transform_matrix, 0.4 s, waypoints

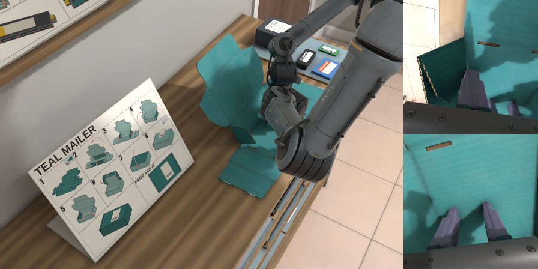R 337 -48 865, 0 0 -100, -100 1 0, 40. L 251 36 884, 0 -21 -98, 100 0 0, 0. Base. Camera -25 941 1872, 38 -58 -72, -84 -55 -1
right matrix: -0.012 -1.000 0.001 0.337 -1.000 0.012 0.002 -0.048 -0.002 -0.001 -1.000 0.865; gripper: 0.040
left matrix: -0.001 1.000 -0.001 0.251 0.978 0.000 -0.209 0.036 -0.209 -0.001 -0.978 0.884; gripper: 0.000
base: 0.000 0.000 0.000

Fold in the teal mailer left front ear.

right matrix: -0.013 -1.000 0.000 0.334 -1.000 0.013 0.003 -0.048 -0.003 0.000 -1.000 0.859
left matrix: -0.001 1.000 0.000 0.269 0.966 0.001 -0.257 0.107 -0.257 -0.001 -0.966 0.898
